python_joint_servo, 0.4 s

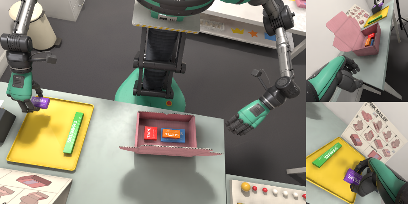R joints -30 59 27 113 53 -52 13, 410 -456 852, 0 -1 -100, 100 -6 0, 35, tips 15 21 124, 23 70 125, 7 71 125, -10 42 56, -22 42 51. L joints -10 52 8 112 82 -59 -45, 416 296 851, 10 -10 -99, -64 76 -14, 26, tips 15 -26 125, 21 -68 125, 4 -67 126, -12 -67 121, -27 -70 109. Torso joints 279. Base. Camera 680 -75 1524, -43 7 -90, -6 99 10
right.servo_j([-0.528, 1.021, 0.463, 1.974, 0.934, -0.911, 0.230])
right.gripper.move(0.035)
right.move_thumb(0.015, 0.021, 0.124)
right.move_index(0.023, 0.070, 0.125)
right.move_middle(0.007, 0.071, 0.125)
right.move_ring(-0.010, 0.042, 0.056)
right.move_little(-0.022, 0.042, 0.051)
left.servo_j([-0.180, 0.910, 0.140, 1.959, 1.430, -1.038, -0.778])
left.gripper.move(0.026)
left.move_thumb(0.015, -0.026, 0.125)
left.move_index(0.021, -0.068, 0.125)
left.move_middle(0.004, -0.067, 0.126)
left.move_ring(-0.012, -0.067, 0.121)
left.move_little(-0.027, -0.070, 0.109)
torso.move(0.279)
base.move(0.000, 0.000, 0.000)

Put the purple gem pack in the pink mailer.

right.servo_j([-0.374, 1.074, 0.236, 2.105, 0.757, -0.985, 0.496])
right.gripper.move(0.020)
right.move_thumb(0.016, 0.035, 0.121)
right.move_index(0.023, 0.063, 0.124)
right.move_middle(0.006, 0.064, 0.122)
right.move_ring(-0.010, 0.042, 0.057)
right.move_little(-0.021, 0.042, 0.051)
left.servo_j([-0.179, 0.910, 0.140, 1.958, 1.430, -1.038, -0.779])
left.move_thumb(0.015, -0.027, 0.124)
left.move_index(0.021, -0.067, 0.126)
left.move_middle(0.004, -0.068, 0.126)
left.move_little(-0.027, -0.071, 0.109)
